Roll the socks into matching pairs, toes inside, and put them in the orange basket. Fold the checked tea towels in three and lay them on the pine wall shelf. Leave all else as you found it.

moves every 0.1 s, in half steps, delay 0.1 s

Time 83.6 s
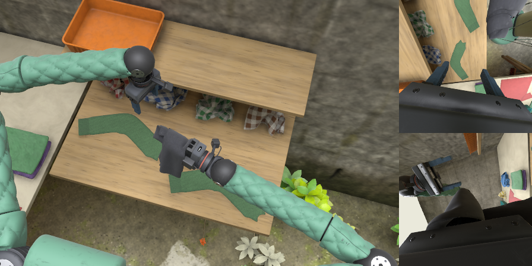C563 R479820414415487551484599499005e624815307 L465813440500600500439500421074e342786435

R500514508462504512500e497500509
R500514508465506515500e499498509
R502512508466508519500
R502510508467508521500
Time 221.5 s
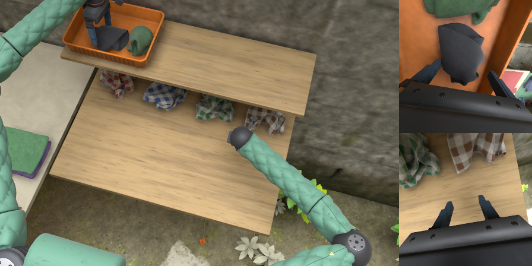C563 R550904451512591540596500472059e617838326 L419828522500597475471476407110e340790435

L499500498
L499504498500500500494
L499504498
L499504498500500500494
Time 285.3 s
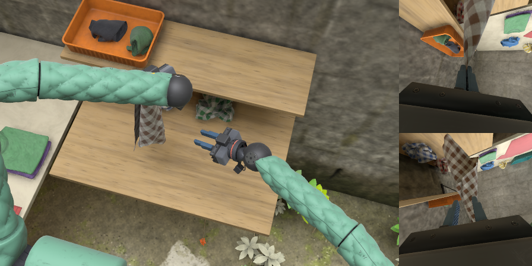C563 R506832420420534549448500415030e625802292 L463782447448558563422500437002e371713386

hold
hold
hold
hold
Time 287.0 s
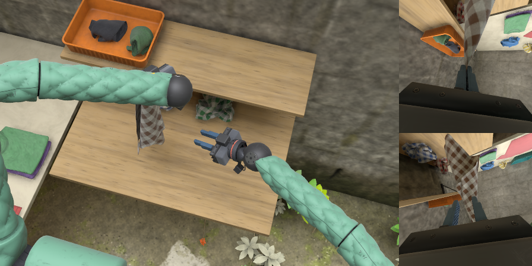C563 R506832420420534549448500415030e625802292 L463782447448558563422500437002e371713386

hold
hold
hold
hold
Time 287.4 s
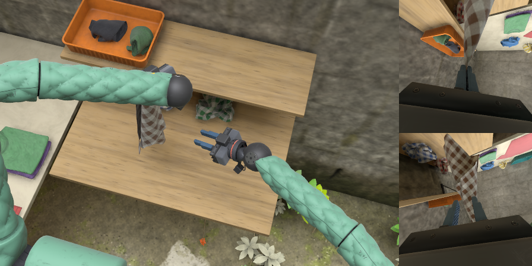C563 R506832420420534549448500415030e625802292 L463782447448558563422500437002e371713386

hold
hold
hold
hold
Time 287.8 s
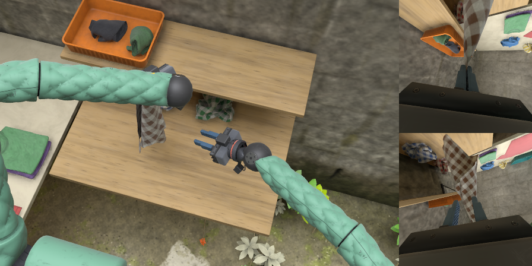C563 R506832420420534549448500415030e625802292 L463782447448558563422500437002e371713386

hold
hold
hold
hold
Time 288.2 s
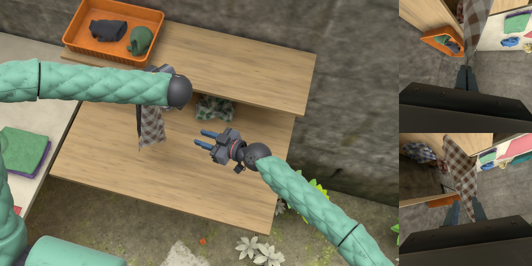C563 R506832420420534549448500415030e625802292 L463782447448558563422500437002e371713386

hold
hold
hold
hold
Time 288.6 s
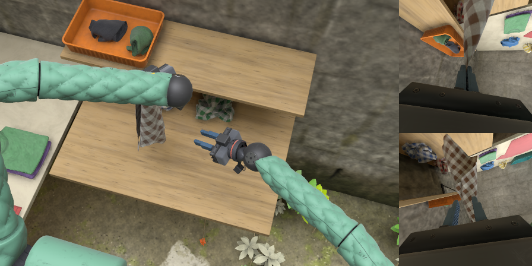C563 R506832420420534549448500415030e625802292 L463782447448558563422500437002e371713386

hold
hold
hold
hold
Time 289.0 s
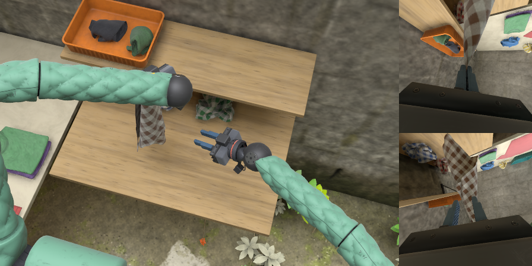C563 R506832420420534549448500415030e625802292 L463782447448558563422500437002e371713386

L498498499500506500500
L498498499500510500500
L497498497500514500500
L495498497502516499500
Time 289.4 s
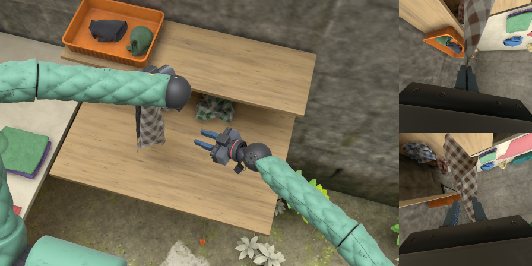C563 R506832420420534549448500415030e625802292 L463783447451558565420500440002e370713386

L495498497502520499500
L497496497499520498500
L498496499499520498500
L498498499500520500500e482508510
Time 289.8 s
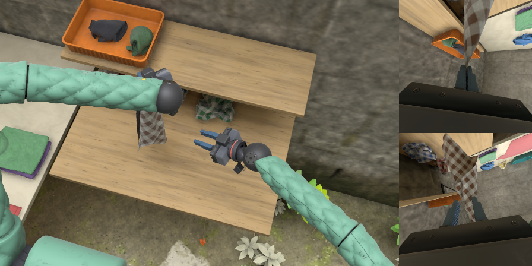C563 R506832420420534549448500415030e625802292 L463782447461558572412500452002e364714387

L498500499500526500500
L498498499500532500500
L496498499500536500500
L498496499502538499500e450520515
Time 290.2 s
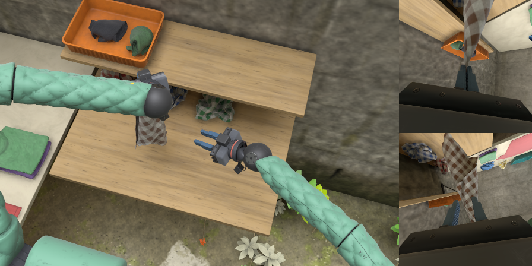C563 R506832420420534549448500415030e625802292 L463783447476557578404500471002e356716387

L497496497501538498500
L499496496499538498500
L498498499500538500500
L498498501500538500500e447534518
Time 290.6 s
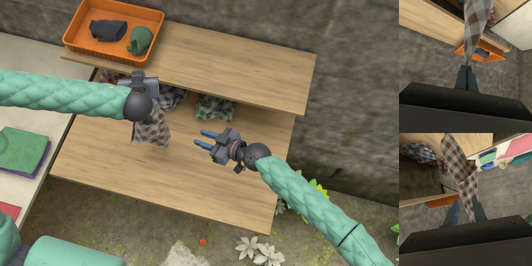C563 R505832420420534549448500415030e625802292 L463782447498557582400500498002e342720389

L498498499500538500500
L498496499499538498500
L498496499499540498500
L498498499500540500500
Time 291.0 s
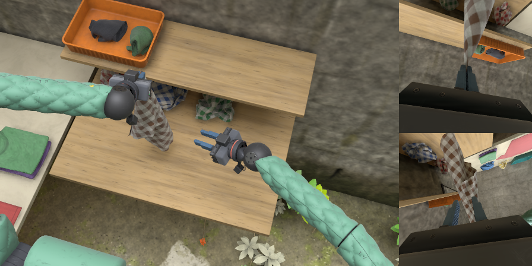C563 R506832420420534549448500415030e625802292 L463783447520557579403500525002e329727391

L498498499500540500500e449548518
L499498496499538498500
L498496494499536498500
L499496496500534500500
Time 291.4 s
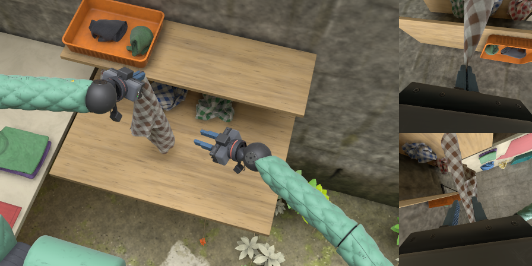C563 R506832420420534549448500415030e625802292 L464783447542558570414500551002e316737394

L499496496500528500500
L498498499499524498500
L498500499499520498500e485524511
L498498499500520500500
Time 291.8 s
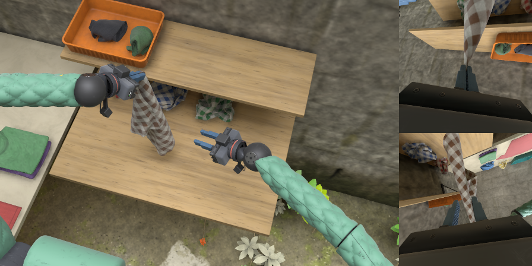C563 R506832420420534549448500415030e625802292 L464783447555558561425501567002e309745396

L497496497500520500500
L497496497500518500500
L498496499501514498500
L498496499501512498500
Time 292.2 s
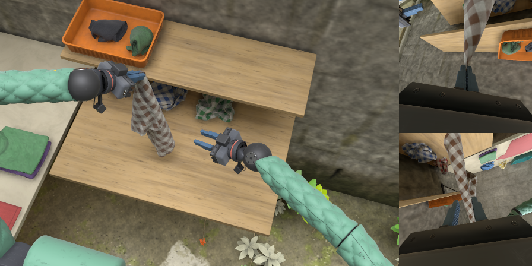C563 R506832420420534549448500415030e625802292 L464782446562558553435500576002e305749397

L497498497
hold
hold
hold
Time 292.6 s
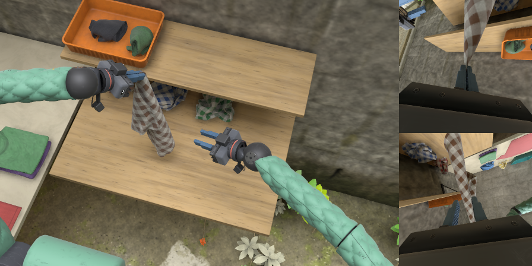C563 R506832420420534549448500415030e625802292 L464783446564557551438500578002e303751397

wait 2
L496498501
hold
L498498499
hold
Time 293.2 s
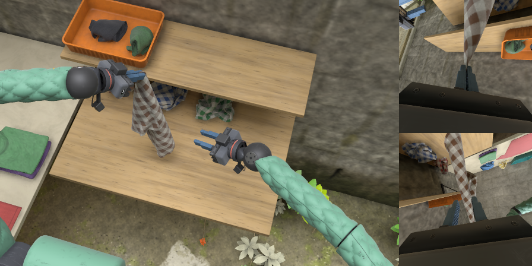C563 R506832420420534549448500415030e625802292 L464783447564557551438501578002e303751398

L497498497
hold
hold
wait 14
R487502506502496501500e500522527
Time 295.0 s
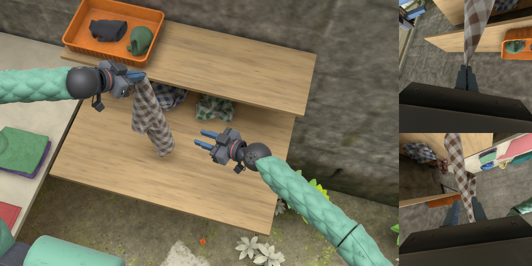C563 R506832420420534549448500415030e625802292 L464783446564557551438501578002e304751398

R473506514503492503500e499538546
R459514523502486506500e496546568
R451516530502484506500
R445518533504482507500
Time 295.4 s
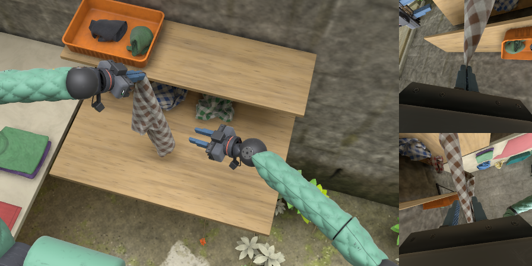C563 R500834423416532543454499411030e625807299 L464783447564557551438500578002e304752398

R443520532504480507497
R445518531502480508500e482566585
R445518532502482508500e478584586
R445520531504482507500e471596584
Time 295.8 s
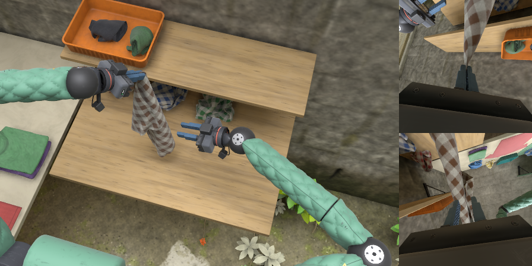C563 R489839431409526531467499405027e621817315 L464783447564557551438501578002e304751397

R449518530504482507500e469600576
R458514525504486507500e466592567
R470508518502490506500e474572546
R481504506e483542528
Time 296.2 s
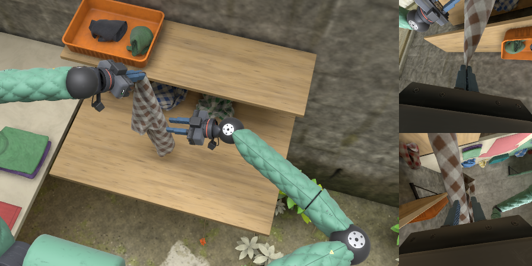C563 R480843437405522522477500403027e616835330 L464783447564557551438501578002e304751397

Re490520516
hold
hold
hold
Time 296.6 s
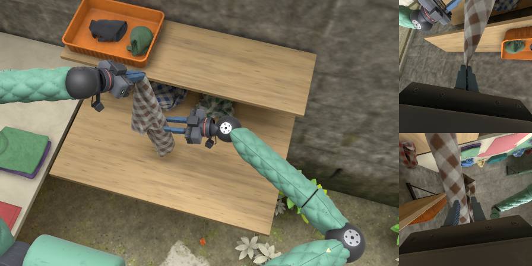C563 R478843437404521520480500402027e614840332 L464783446564557551438501578002e303751397

hold
R502500499
R502500499
hold
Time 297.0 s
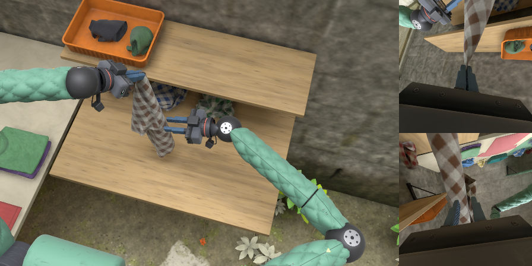C563 R478844438404521520480500402027e614840332 L464783447564557551438501578002e303751397

hold
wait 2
R493500496
R485502492e490524514
R476506491500498500500e488534516
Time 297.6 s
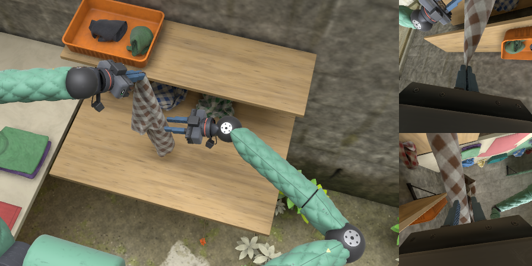C563 R478844438404521520480500402027e614840332 L464783447564557551438501578002e303751397

R472506492e486526521
R470506497e485514526
R468506499e483510528
R465506502
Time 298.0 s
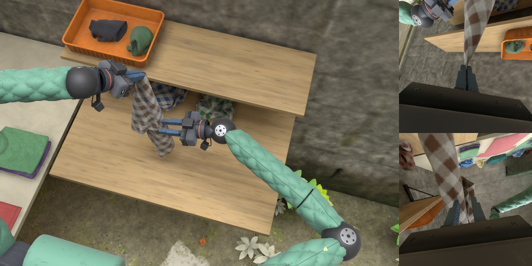C563 R473846437404521519481500402027e612844335 L464783447564557551438501578002e303751397

R468504504
R474502504
R480500504
hold
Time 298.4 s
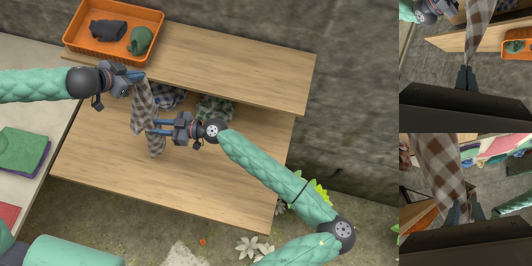C563 R466847438404520519481500402027e610844340 L464783447564557551438501578002e303751397

R497498497
hold
hold
hold
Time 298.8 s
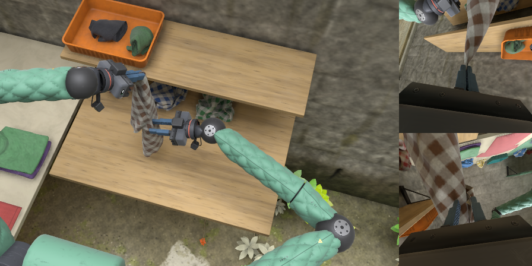C563 R465847438404521519481500402027e609844341 L464783447564557551438501578002e303751397

hold
hold
R499496496
hold
